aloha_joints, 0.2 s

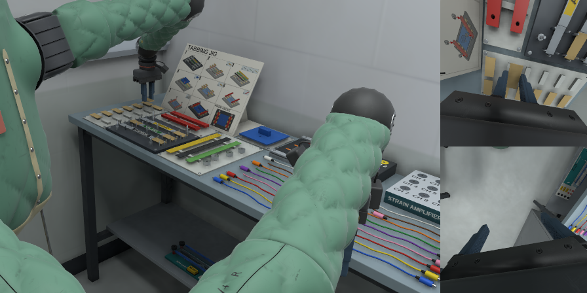R joints 82 30 -79 107 -95 98 -105, 721 -6 1073, 0 0 -100, 0 100 0, 110. L joints 112 65 106 69 -112 -61 20, 24 1131 894, 0 0 -100, -54 -84 -1, 24. Torso joints 723. Base. Camera 637 -671 1500, -15 91 -39, 98 19 5
[1.949, 1.135, 1.844, 1.210, -1.962, -1.068, 0.345, 0.22, 1.436, 0.526, -1.382, 1.859, -1.653, 1.713, -1.826, 1.00, 0.723, 0.000, 0.000, 0.000]

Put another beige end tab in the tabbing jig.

[1.990, 1.053, 1.803, 1.360, -1.929, -1.050, 0.277, 0.17, 1.438, 0.525, -1.381, 1.859, -1.651, 1.714, -1.825, 1.00, 0.722, 0.000, 0.000, 0.000]
